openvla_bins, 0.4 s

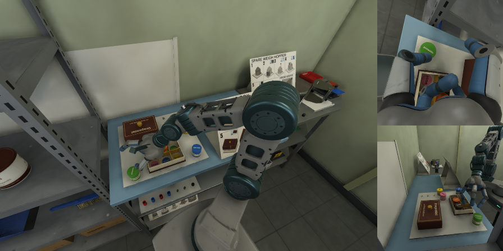R -207 137 656, -61 50 61, 11 -71 70, 58, tips 0 -39 158, 83 0 158, 0 38 158, 24 0 98. Base. Camera 672, 1 -70 -71

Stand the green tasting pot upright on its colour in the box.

104 152 113 129 112 114 94 128 128 128 128 128 128 128 128 128 128 128 128 128 128 128
